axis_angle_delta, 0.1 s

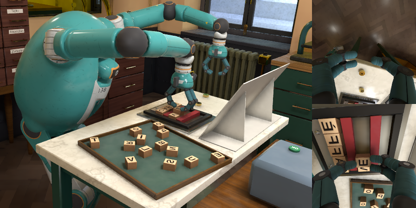R 479 -78 46, 0 0 -100, 92 -40 0, 27, tips 0 -24 130, 12 20 131, -12 20 131. L 557 366 80, -1 0 -100, 99 -13 -1, 28, tips 0 23 130, 12 -22 131, -12 -22 131. Base. Camera 705 -1323 523, -23 91 -34, 96 27 6

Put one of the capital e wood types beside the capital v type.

right position: -0.1 0.0 -0.4; gripper: 1.2; thumb: 0.0 1.0 -0.5; index: 0.0 -0.8 -0.4; middle: 0.0 -0.8 -0.3
left position: 0.0 0.0 0.0; gripper: 2.8; thumb: 0.0 0.1 0.0; index: 0.0 0.0 0.0; middle: 0.0 0.0 0.0
base: 0.0 0.0 0.0
